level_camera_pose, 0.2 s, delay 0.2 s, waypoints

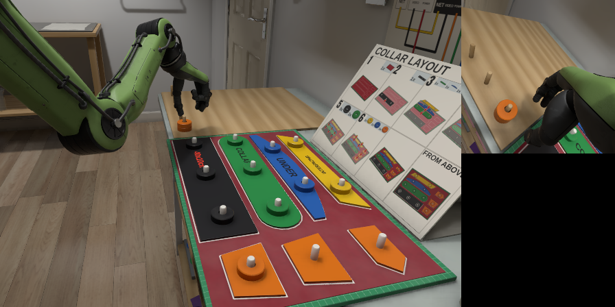R -97 311 871, 0 100 0, 72 0 69, 48, tips 15 15 124, 24 78 125, 6 78 125, -10 40 66. Base. Camera 397, 2 45 89, 100 -3 0
R476578468500600500572500569048t500500500i500500500m500500500r500500500 B500500500

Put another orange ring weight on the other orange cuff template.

R476577467500600500572500569048t500499500i500499500 B510500524
